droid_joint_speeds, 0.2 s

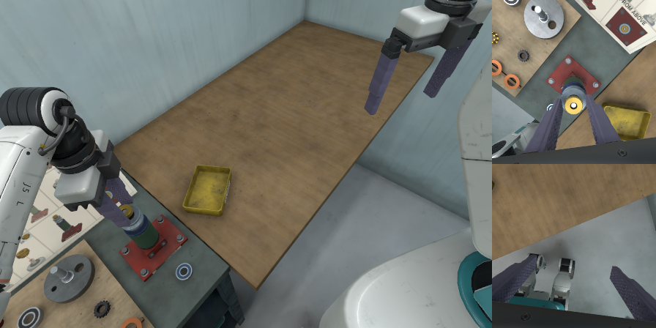R joints 151 27 -122 86 -39 97 -133, 410 -161 317, 0 0 -100, 0 -100 0, 128. L joints 134 67 -116 90 -73 105 -78, 433 427 193, 0 0 -100, 99 -17 0, 40. Torso joints 305. Base. Camera 95 249 658, 61 -16 -78, -31 -95 -6

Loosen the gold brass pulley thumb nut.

[0.00, 0.00, 0.00, 0.00, 0.00, 0.00, 0.00, 0.00, -0.19, 0.01, 0.24, -0.03, -0.07, 0.09, -2.04, 0.69, 0.000, 0.000, 0.000, 0.00]
